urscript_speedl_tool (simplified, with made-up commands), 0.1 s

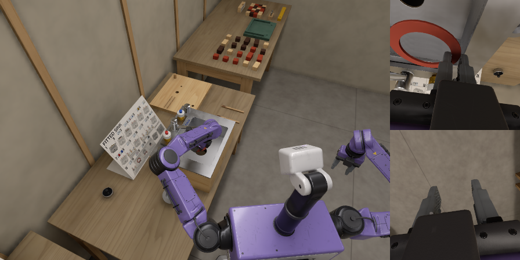R 662 995 629, 0 100 0, -85 0 52, 50. L -1 1080 806, -38 91 16, -39 0 -92, 12. Base. Camera 1323, 0 76 65, 100 0 0

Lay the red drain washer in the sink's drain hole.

right: speedl(in_tool([0.000, 0.000, 0.000, 0.00, 0.00, 0.00]), a=5)
right: rq_move(121)
left: speedl(in_tool([0.067, -0.045, 0.147, 0.00, 0.00, 0.00]), a=5)
left: rq_move(255)
set_base([0.000, 0.000, 0.00])
